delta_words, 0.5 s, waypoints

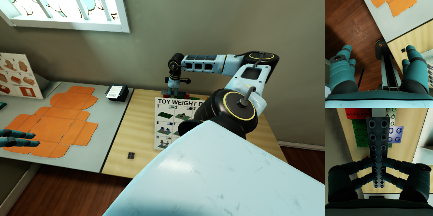R 68 515 488, 0 100 1, -14 1 -99, 12, tips 19 -14 108, 19 14 108, -19 15 109, -19 -15 109. L -413 301 56, 0 100 0, 62 0 79, 112, tips 19 66 131, 19 -66 131, -19 -66 131, -19 66 131. Base. Head -52 54. Camera 1400, 0 81 59, 100 0 0

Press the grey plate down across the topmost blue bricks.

R right 94 down 3 near 43 tipaway 0 close 12t500506496i500490492m500489493r500510493 L right 0 tipaway 0 B500500500 E501500
